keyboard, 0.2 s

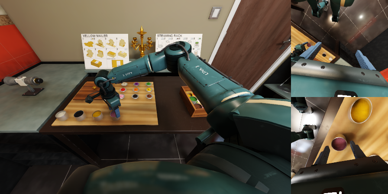R -175 423 350, 0 100 0, -69 -1 72, 66. L -320 67 2, 0 100 0, -87 0 -50, 110. Base. Head -30 42. Camera 486, 0 67 74, 100 0 0

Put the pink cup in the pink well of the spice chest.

R> d1 f10
